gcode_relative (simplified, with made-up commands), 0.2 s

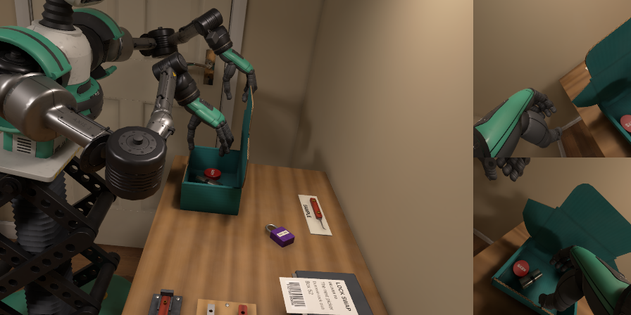R 414 -9 119, -1 1 -100, 100 2 -1, 62, tips 15 8 125, 21 85 126, 4 85 126, -12 84 122, -28 97 106. L 483 189 203, 0 0 -100, -100 0 0, 30, tips 15 -25 125, 21 -69 125, 4 -69 125, -12 -70 122, -27 -72 110. Base. Camera 436 -917 532, 6 90 -43, 99 0 12

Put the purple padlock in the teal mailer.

T1 G91 G1 X-4.1 Y-37.7 Z29.6 A0.4 B0.6 C1.9 S62.4
T1 M100 (little) 0.2 -2.7 0.5
T2 G91 G1 X0.0 Y0.0 Z0.0 A0.0 B0.0 C0.0 S29.4
